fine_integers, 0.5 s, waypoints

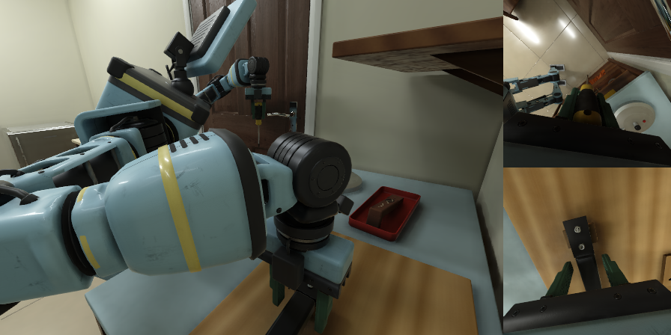R 338 -540 57, 0 0 -100, 68 -73 0, 54. L 428 253 229, -2 -1 -100, 97 -24 -2, 33. Base. Camera 248 -761 349, 13 93 -33, 99 -15 -3
33805,-53969,5737,29199,11531,-43,5438,42812,25276,22935,-24715,-19347,328,3272,0,0,0

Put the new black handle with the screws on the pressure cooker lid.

33818,-53963,5569,29191,11524,-14,1438,42817,25261,22979,-24715,-19348,325,0,-6,-8,-2
